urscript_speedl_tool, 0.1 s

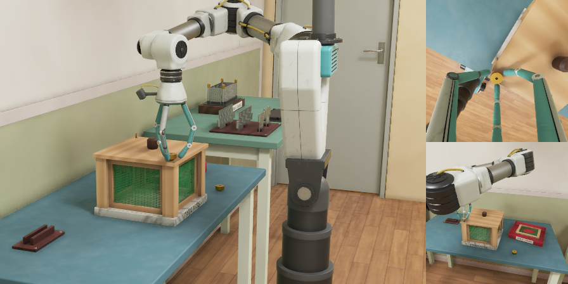R -109 444 1769, 0 100 0, 32 0 95, 37, tips 0 -25 199, 21 12 199, -21 12 199. Base. Camera 1407, 0 22 97, 100 -2 0

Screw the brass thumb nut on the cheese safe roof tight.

speedl(in_tool([0.000, 0.000, 0.000, 0.00, 0.01, -2.03]), a=5)
rq_move(202)
set_thumb([0.000, 0.000, 0.000])
set_index([0.000, 0.000, 0.000])
set_middle([0.000, 0.000, 0.000])
set_base([0.000, 0.000, 0.00])
